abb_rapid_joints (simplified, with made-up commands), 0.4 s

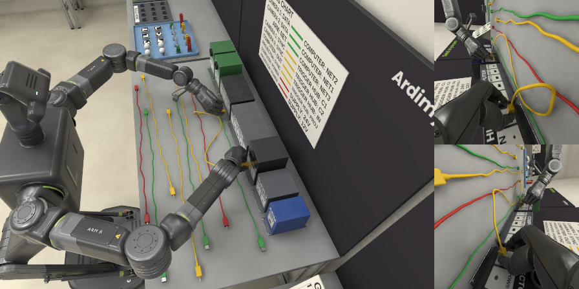R joints 105 33 -104 78 115 -28 -78, 672 -76 932, 69 7 -72, -10 100 0, 2, tips 20 36 124, 16 60 125, 6 46 62, -10 43 56, -22 42 51. L joints 100 54 -98 87 109 -27 -83, 658 227 928, 76 3 -65, -4 100 0, 3, tips 15 -33 125, 16 -59 125, 7 -45 62, -10 -43 56, -22 -42 51. Torso joints 213. Base. Camera 430 -624 1777, 15 61 -78, 97 -23 0
T_ROB_R: MoveAbsJ [104.8,32.9,-104.0,77.7,114.9,-28.5,-78.2], v10, fine, tool0;
T_ROB_R: g_MoveTo 1.7;
T_ROB_R: Set_thumb [20.0,35.9,123.7];
T_ROB_R: Set_index [16.3,59.6,125.1];
T_ROB_R: Set_middle [6.5,45.5,62.4];
T_ROB_R: Set_ring [-10.3,42.7,55.7];
T_ROB_R: Set_little [-22.1,41.9,50.9];
T_ROB_L: MoveAbsJ [100.1,53.5,-98.2,87.2,109.5,-27.2,-82.9], v10, fine, tool0;
T_ROB_L: g_MoveTo 3.4;
T_ROB_L: Set_thumb [15.4,-33.4,124.5];
T_ROB_L: Set_index [15.7,-58.8,125.2];
T_ROB_L: Set_middle [6.5,-44.8,62.3];
T_ROB_L: Set_ring [-10.3,-43.0,56.2];
T_ROB_L: Set_little [-22.0,-41.9,51.1];
Set_torso [212.6];
Set_base [0.0,0.0,0.0];

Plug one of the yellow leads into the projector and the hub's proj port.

T_ROB_R: MoveAbsJ [104.2,32.4,-103.4,76.0,115.1,-28.4,-79.3], v20, fine, tool0;
T_ROB_R: g_MoveTo 0.0;
T_ROB_R: Set_thumb [20.0,67.6,107.8];
T_ROB_R: Set_index [22.2,26.8,107.6];
T_ROB_R: Set_ring [-10.3,42.5,55.8];
T_ROB_R: Set_little [-21.4,41.1,51.6];
T_ROB_L: MoveAbsJ [99.0,52.8,-97.0,85.3,110.7,-27.9,-85.0], v20, fine, tool0;
T_ROB_L: g_MoveTo 0.0;
T_ROB_L: Set_thumb [17.5,-50.5,119.2];
T_ROB_L: Set_index [18.7,-42.4,119.2];
T_ROB_L: Set_middle [6.5,-44.8,62.7];
T_ROB_L: Set_ring [-10.4,-43.3,56.0];
T_ROB_L: Set_little [-21.5,-41.5,51.1];
Set_base [0.2,-0.1,0.0];
